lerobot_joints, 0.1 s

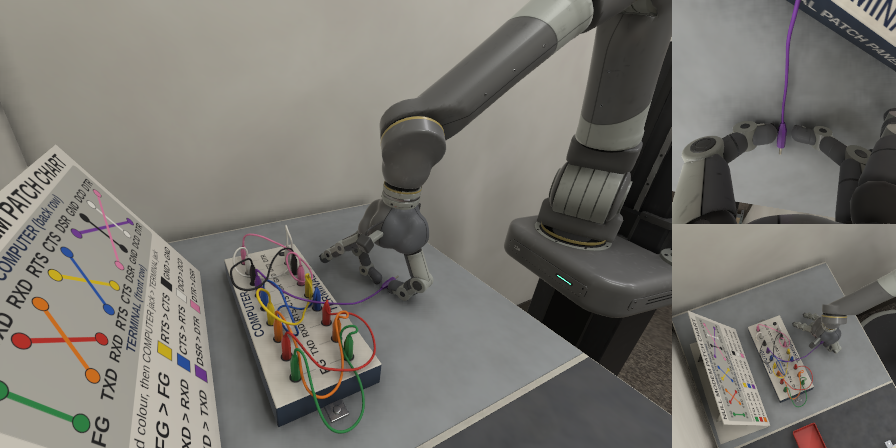R joints -31 16 -28 115 -11 57 44, 529 29 826, 3 -7 -100, 51 -86 7, 17, tips 0 -21 157, 30 125 157, 0 19 160, -30 124 157. Torso joints 571. Base. Camera 766 480 1213, -26 -85 -46, -96 29 1
{"j1.pos": -30.7, "j2.pos": 16.0, "j3.pos": -28.2, "j4.pos": 115.1, "j5.pos": -10.6, "j6.pos": 57.5, "j7.pos": 44.3, "grip.pos": 11, "thumb_x.pos": 0.0, "thumb_y.pos": -20.9, "thumb_z.pos": 157.1, "index_x.pos": 30.3, "index_y.pos": 125.0, "index_z.pos": 156.5, "middle_x.pos": 0.0, "middle_y.pos": 19.4, "middle_z.pos": 159.8, "ring_x.pos": -30.3, "ring_y.pos": 124.3, "ring_z.pos": 156.9, "t1.pos": 570.9, "forward.pos": 0.0, "left.pos": 0.0, "turn_left.pos": 0.0}

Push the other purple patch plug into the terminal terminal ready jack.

{"j1.pos": -30.7, "j2.pos": 16.0, "j3.pos": -28.2, "j4.pos": 115.2, "j5.pos": -10.6, "j6.pos": 57.3, "j7.pos": 44.4, "grip.pos": 7, "thumb_x.pos": 0.0, "thumb_y.pos": -17.4, "thumb_z.pos": 158.1, "index_x.pos": 30.3, "index_y.pos": 125.0, "index_z.pos": 156.4, "middle_x.pos": 0.0, "middle_y.pos": 14.9, "middle_z.pos": 159.8, "ring_x.pos": -30.3, "ring_y.pos": 124.0, "ring_z.pos": 157.4, "t1.pos": 570.7, "forward.pos": 0.0, "left.pos": 0.0, "turn_left.pos": 0.0}
